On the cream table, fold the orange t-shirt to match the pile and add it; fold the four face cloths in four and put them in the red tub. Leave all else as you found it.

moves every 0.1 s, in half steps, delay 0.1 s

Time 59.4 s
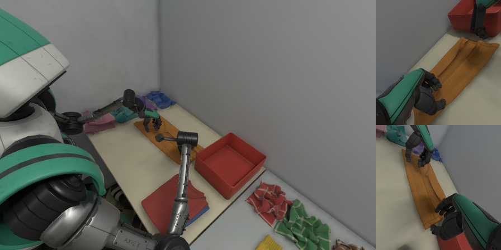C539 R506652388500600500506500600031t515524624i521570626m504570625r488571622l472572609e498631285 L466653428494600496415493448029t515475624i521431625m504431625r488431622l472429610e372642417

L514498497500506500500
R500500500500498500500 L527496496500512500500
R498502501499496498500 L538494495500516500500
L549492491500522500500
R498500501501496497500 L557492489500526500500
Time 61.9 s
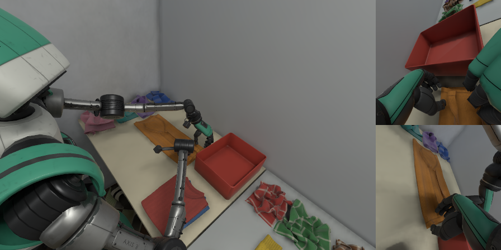C539 R507662390514599501494500600031t515524624i521570626m504570625r488571622l472572609e496632284 L531662414491600502403491524031t514476624i521430625m504430625r488430622l472428610e430607407

hold
L500500500
hold
hold
R502504499 L498504501
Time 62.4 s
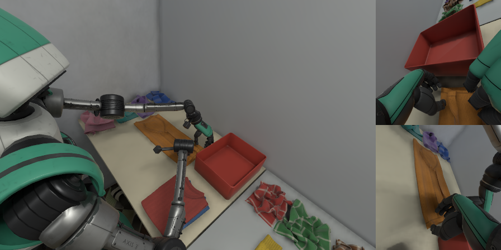C539 R507662390514599501494500600031t515524624i521570626m504570625r488571622l472572609e496632284 L531662414492600502403492523031t514476624i521430625m504430625r488430622l472428610e429608407

R502508499501500502500 L498508501
R502516499 L496516502501500497500e492508511
R503518501503502501500 L497518499500500496500e487512515
R501518502503502501500 L496518500e487512513
R500512500 L497512499498500496500e493508508
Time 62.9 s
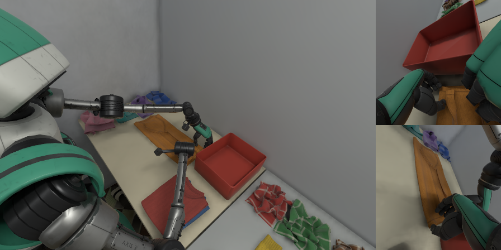C539 R507666390513599502495498600031t515524624i521570626m504570625r488571622l472572609e495633283 L530666414494600502403494523031t514476624i521430625m504430625r488430622l472428610e428609409

R500506500501500502500
hold
L499500498
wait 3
R500500500 L498500501
R500504500 L498504501
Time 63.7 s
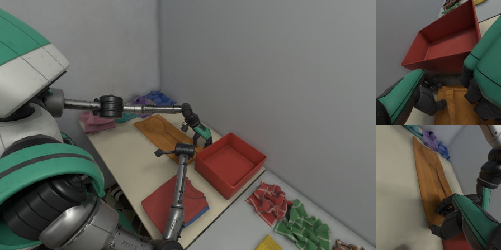C539 R507667390512599503495498600031t515524624i521570626m504570625r488571622l472572609e495634283 L530667415495600502403495523031t514476624i521430625m504430625r488430622l472428610e427610410

R500506500 L500506500
R500506500 L499506498
R500506500 L499504498
R500506500 L498506501
R500506500 L500506500
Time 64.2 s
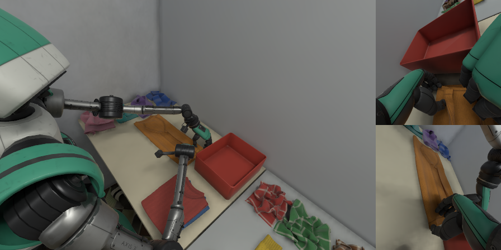C539 R508668390512599503495498600031t515524624i521570626m504570625r488571622l472572609e495634283 L530668415495600502403495523031t514476624i521430625m504430625r488430622l472428610e427611409

R502506499 L500506500
R502506499 L500506500
R502506499 L500506500
hold
hold
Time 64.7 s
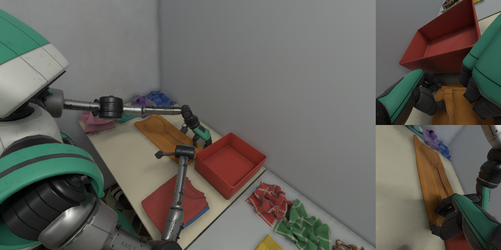C539 R508669390512599503495497600031t515524624i521570625m504570625r488571622l472572609e494634282 L530669414495600501403495523030t514476624i521431625m504430625r488430622l472428610e427611409

L498506501i500499501
R500506500
hold
hold
Li500498500
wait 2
Rt500503500i500499500m500499500r500495500l500496500 Lt501498500i500501500m500501500r500504500l500504500
Rt501510498i500496499m500498499r500494500l500494500 L498506501t501491498i500504499m500502499r500506500l500506500
